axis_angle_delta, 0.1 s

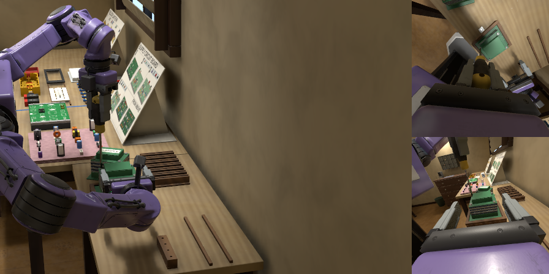R 380 -99 922, 2 100 0, 100 -2 0, 94. L 342 44 1035, 0 0 -100, 62 -78 0, 32. Base. Camera 120 -1618 1591, 28 90 -35, 96 -29 2

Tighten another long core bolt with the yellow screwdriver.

right position: 0.0 0.0 0.0
left position: 0.0 0.0 1.5; rotation: 0.00 0.00 1.00 10.8; gripper: 0.0
base: 0.0 0.0 0.0
